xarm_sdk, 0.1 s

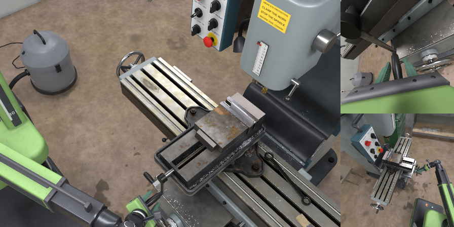R 568 401 828, -36 67 -65, 88 0 -48, 42. Camera 995 102 2047, -45 40 -80, 65 76 1
arm.set_servo_cartesian([568.1, 400.5, 827.6, -143.8, -35.8, 66.9])
arm.set_gripper_position(326)

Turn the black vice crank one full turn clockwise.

arm.set_servo_cartesian([568.6, 400.9, 827.7, -143.8, -35.9, 66.9])
arm.set_gripper_position(287)
